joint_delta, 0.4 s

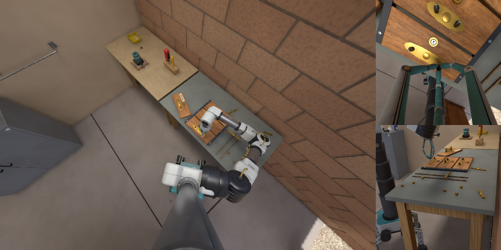R joints 57 35 -73 111 -117 97 15, 388 -53 68, 0 -1 -100, -56 -83 1, 8, tips 0 -10 199, 10 6 199, -9 5 199. Torso joints 464. Base. Camera 33 5 1123, 35 8 -93, 21 -98 0

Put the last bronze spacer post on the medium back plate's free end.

R491499493492489488496492t500508497i487493495m514494494 B500500500
